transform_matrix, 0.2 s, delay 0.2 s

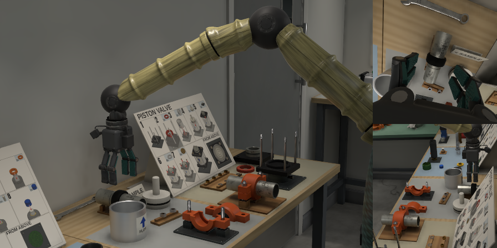R 903 -235 123, 0 0 -100, -25 -97 0, 82. Camera 168 1319 683, 31 -92 -23, -95 -31 -2
matrix: 0.968 -0.252 -0.002 0.903 -0.252 -0.968 0.001 -0.235 -0.002 -0.001 -1.000 0.123; gripper: 0.082

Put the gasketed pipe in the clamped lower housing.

matrix: 0.965 -0.261 0.005 0.904 -0.261 -0.965 0.012 -0.238 0.002 -0.013 -1.000 0.099
